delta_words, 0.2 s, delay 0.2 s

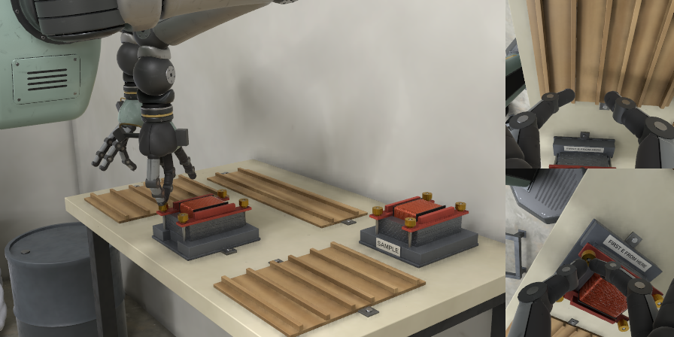R -186 379 1204, 0 100 1, 26 -1 96, 1, tips 0 -12 145, 23 103 129, 0 7 146, -23 103 129. L -262 370 1430, 0 100 0, 83 0 56, 33, tips 0 26 145, 23 -102 129, 0 -25 147, -23 -102 129. Base. Camera 470, -1 27 96, 100 3 0

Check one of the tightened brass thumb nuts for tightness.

R left 1 up 3 near 1 ccw 43 open 19t500490501i500500500m500512501r500499500 L left 1 open 1t500500500i500500500m500500500r500500499
